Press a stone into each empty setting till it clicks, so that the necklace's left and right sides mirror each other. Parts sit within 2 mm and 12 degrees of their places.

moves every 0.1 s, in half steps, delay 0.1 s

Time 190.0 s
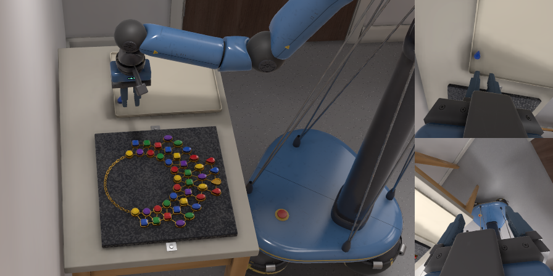C552 R517817636500600500544500590094e594782637 L475840542501600500599500511020e553786542

L477506528501516501500
L491506513
L497504503
hold
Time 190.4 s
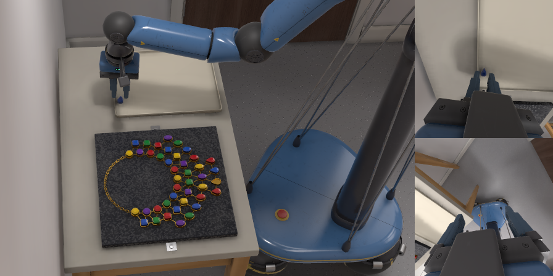C552 R517817636500600500544500590094e594782637 L470842547500600500600500501020e550784543

hold
hold
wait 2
L501508499
L501516499
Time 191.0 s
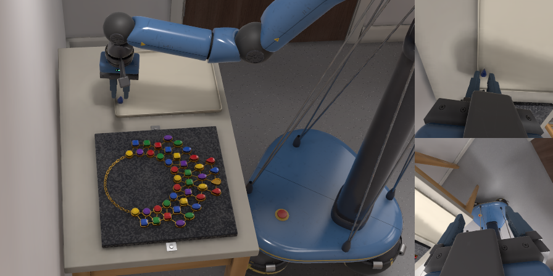C552 R517817636500600500544500590094e594782637 L470842547500600500600500501020e550784543

L501518501
L501516501
L500512500
hold
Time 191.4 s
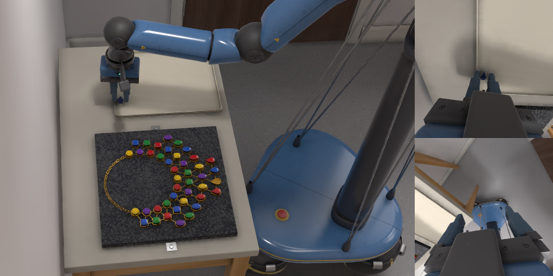C552 R517817636500600500544500590094e594782637 L470846547500600500600500501020e550784543

L500502500
L500502500500500500480
hold
hold
